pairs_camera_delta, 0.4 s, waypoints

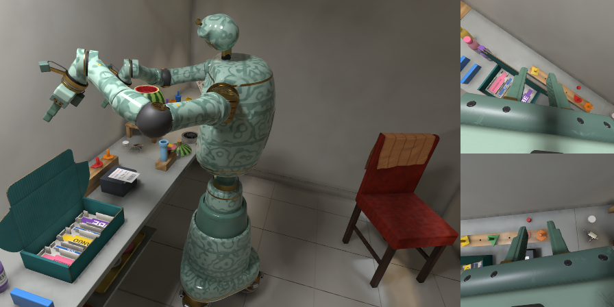R -544 -222 1361, -67 60 45, 15 -48 86, 34. L -553 -121 952, -69 66 30, -13 -51 85, 34. Base. Camera 888, 10 -86 -50

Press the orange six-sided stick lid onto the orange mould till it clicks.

R: position x=+0 y=-1 z=+1 rotation rx=-0.1 ry=+0.0 rz=+0.0 | L: position x=+0 y=-1 z=+1 rotation rx=-0.1 ry=+0.0 rz=+0.0 | base forward=+0 left=+7 turn_left=+0.6
